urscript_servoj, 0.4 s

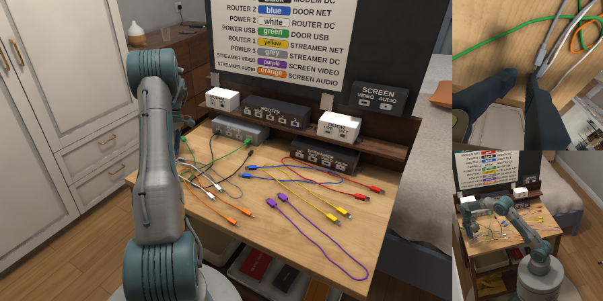R joints -30 44 79 10 72 -72, 518 332 15, -30 3 -95, -95 -14 29, 20. Torso joints 22. Base. Camera -217 -268 645, 74 37 -56, 42 -91 -5
servoj([-0.5266, 0.7593, 1.3794, 0.1812, 1.2541, -1.2565])
rq_move(197)
set_torso([0.022])
set_base([0.000, 0.000, 0.0000])

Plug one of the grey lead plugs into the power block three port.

servoj([-0.5313, 0.7261, 1.4552, 0.1871, 1.2173, -1.2610])
rq_move(199)
